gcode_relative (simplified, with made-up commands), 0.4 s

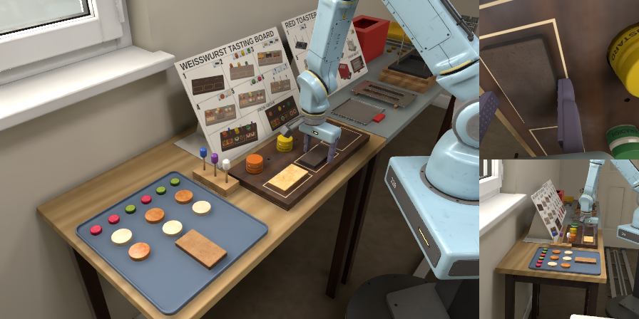R 366 -204 44, 1 1 -100, 73 -68 0, 63. Camera 586 703 647, -3 -82 -57, -100 3 0

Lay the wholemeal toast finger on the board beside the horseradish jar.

G91 G1 X37.0 Y42.4 Z31.3 A-0.4 B0.0 C11.9 S62.9
